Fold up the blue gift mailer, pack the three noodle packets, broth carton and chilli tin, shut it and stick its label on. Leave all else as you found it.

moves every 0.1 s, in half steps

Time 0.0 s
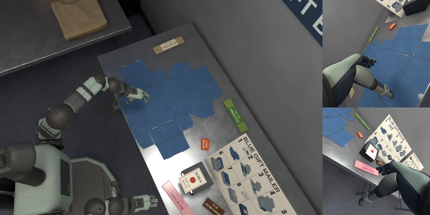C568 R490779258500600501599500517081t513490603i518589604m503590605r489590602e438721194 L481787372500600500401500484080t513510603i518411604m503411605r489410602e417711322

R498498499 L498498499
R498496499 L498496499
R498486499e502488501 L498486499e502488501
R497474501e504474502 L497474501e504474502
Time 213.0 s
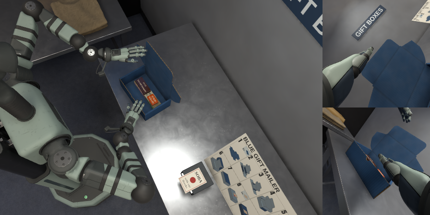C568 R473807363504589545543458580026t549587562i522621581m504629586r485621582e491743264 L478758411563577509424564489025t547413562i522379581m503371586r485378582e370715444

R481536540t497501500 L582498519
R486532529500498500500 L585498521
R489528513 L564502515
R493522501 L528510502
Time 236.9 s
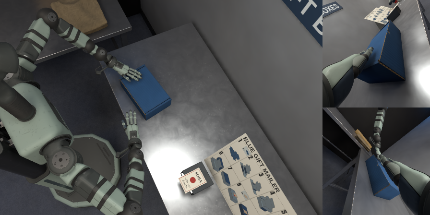C568 R474807342494587549487451586025t547587563i522620581m504629586r484623579e480738243 L464814420530595488411532532024t546413563i523381583m504371585r485379581e380726443

R545474402r501498503 L500522500t500500499i500501501r500501501
R527484440499500502500r501498503 L498518499i500501502r500501501
Rr501499502 Lt501500500i500502502r500501501
Rr500500501 L499514502i500502503m501505506
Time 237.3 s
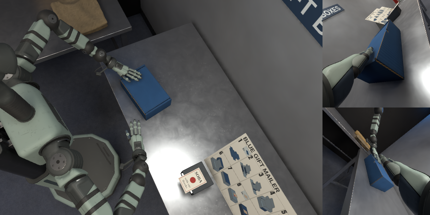C568 R479804331493587549487451586025t547587563i522620581m504629586r485621582e468739230 L463816420532594488412534532026t547413562i523379580m504369583r485377580e380728443

Rr500501500 Li500501502m501506506r501501502
Li500503503
Lm500507507
R503500499 Li499503504m500506507r500502503
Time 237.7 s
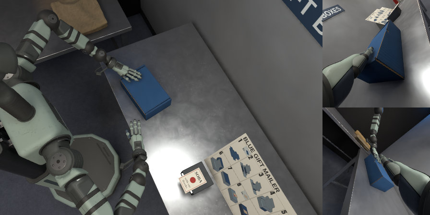C568 R479804331493587549487451586025t547587563i522620581m504629586r485622582e468739230 L464816420533594488412535532026t547413562i523379581m504370583r486377580e380729443

R503500499 Li499503504m500506507r500503504
L498512499i499502502
Li499503503m500507508
hold
Li500502502m500507508r500503503
Rt503499501i500499502r500500499 Lm501507508
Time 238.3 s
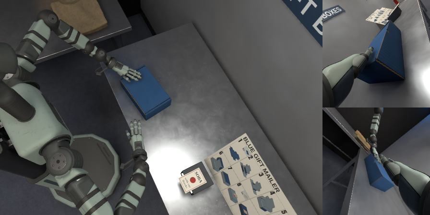C568 R479804331493587549487451586025t547587563i522620581m504629586r485622582e468739230 L464815420533593488412535532025t547413562i523380582m503370585r485378581e380729443

Rt516484510i499492509m500495505r500498502 Lr500503503
Rt518460525i497481517m500484513r501491508 Li499502501
Rt500436537i496473519m500470517r503484513 Li499502500m501508508
Rt464423534i497480513m500469514r503478515
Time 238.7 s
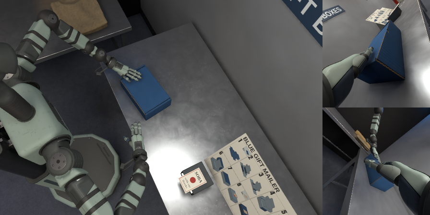C568 R479804331493587549487451586048t561542592i519599599m504607601r487610592e468739230 L464815420533593488412536532025t547413562i523380582m504371585r485378581e380729443

Rt451437519i498485507r503483510 Li499501499r500503504
Rt463461505i499493503m500488502r502485507 Li499503500m500507507
Rt482481498r501490504 Li500502500m500508508
Rt494492498 Li500501500
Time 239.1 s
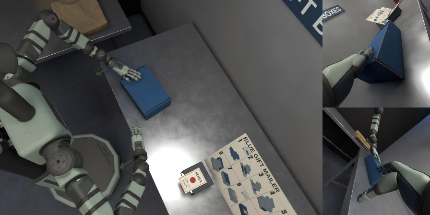C568 R479804331493587549487451586081t518491604i518589604m504590605r489592601e468739230 L464816420533594488412535532024t547413562i522381580m504370584r485378581e380729443

Rt494497499 Li500501502
R516500476505510503500t496504501i500492502m500496501r500495501 L497498501m500509509
R545502437516530508500t497508501i500489501m500493500r500492500 L497472501
R564502409523542509500t499511501i500487501m500490500r500490500 L495454515503510508500i500501502r500504504
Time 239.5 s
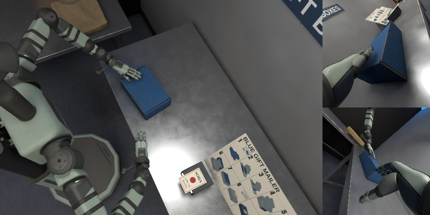C568 R486805323497583556501444583075t513495605i518580606m504585605r490585602e461741225 L464812421531594488412533533021t547413562i522382582m504377591r485381585e380726443

R565502400526546506500t500511500i500489500m500489500r500489500e426514460 L492448545502526505500i500500502r500500499
R561504409524544505500t500511500i500490500m500489500r500489500e441516474 L493456574501538503500m500496496r500498497
R551504425521538503500t500510500i500489500m500489500r500489500e455518483 L495470589499544502500m500493494r500497496
R549502435520534501500t500511500i500489500m500488500r500489500e459528489 L498478592499548502500i500498499m500493494
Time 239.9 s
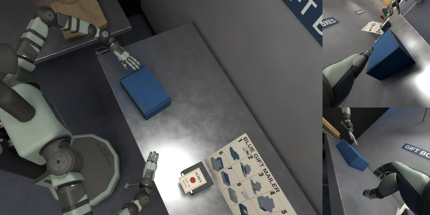C568 R500805304514572568527431567049t513508605i518567605m504571605r490571602e447744218 L462803437524595481425531558023t547413562i522381583m504373588r485379582e379723443

R552504428521536499500t500510500i500495500m499489500r500489500 L498484565501538503500m500496496r500499499
R559504413524542496500t500503500i500496500m499495500r500495500 L494492526
R562504403525546494500t500503500m500496500r500495500 L494496504i500499499
R564504402526546492500t500500499m500499500r500498500e446576512 Li500501500m500500499
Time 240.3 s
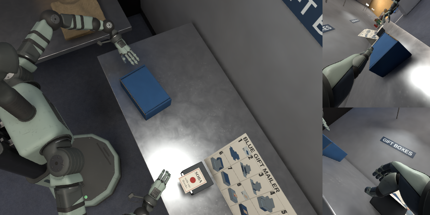C568 R514806284539558571542420542035t513514605i518562606m503563605r490563602e436755218 L462802442521596479432530567024t547413562i522379581m504372587r485379582e383728442

R564504417522542491500t500507499i500495499m500498500e460578523
R567504434518538491500t500501500i500499500e482572529 Lm500501500
R568502464512528493500t500503500i500499500 L500500500i500499499m500501500
R564500502t500499500i500502500 Lm500497496
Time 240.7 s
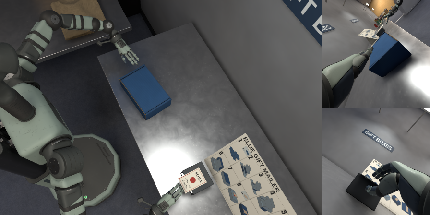C568 R529806273558547566545413522031t513518604i518560605m503562605r490562602e431770223 L462802443521596479432530567022t547413562i522380581m504376591r485379582e383728442

R556498522
R544498523
R526498515
R508498506
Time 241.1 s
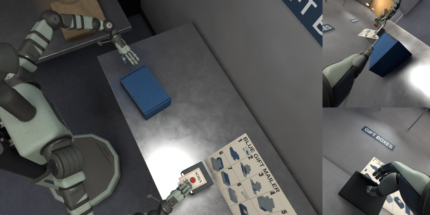C568 R538806277558547566545413522032t513517604i518561605m503562605r490562602e439774227 L462802443521596479432530567023t547413562i522379581m504374589r485379582e383728442

hold
Lm500501500
Lm500497497
hold
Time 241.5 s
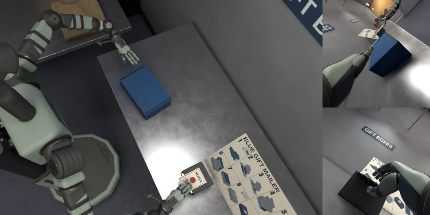C568 R538806277559547566545413522032t513517604i518561605m503562605r490562602e439774227 L462802443521596479432530567023t547413562i522379581m504374590r485379582e383728442

hold
R496498500 Lm500500499
Lm500500499
hold
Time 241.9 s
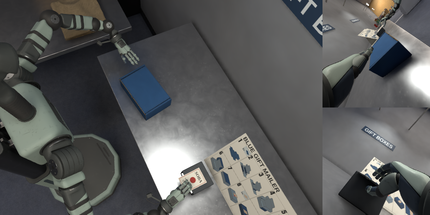C568 R538806277559547566545413522032t513517604i518561605m503562605r490562602e439773227 L462802443521596479432530567023t547413562i522379581m504374590r485379582e383728442

Lm500501500
Lm500497496
Rt500501500i500499500m500498500r500498500
Rt500504500i500496500m500495500r500495500
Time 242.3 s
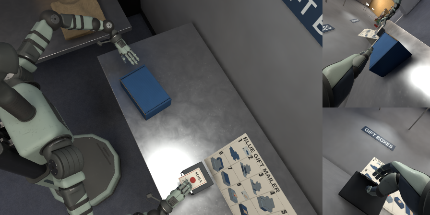C568 R538806277559547566545413522031t513517604i518561605m503561605r490561602e439773227 L462802443521596479432530567023t547413562i522379581m504374590r485379582e383728442

Rr500495500
Rt500504500i500496500m500495500r500495500
Rt500503500i500496500m500495500r500495500
Rt500503500i500496500m500495500r500495500
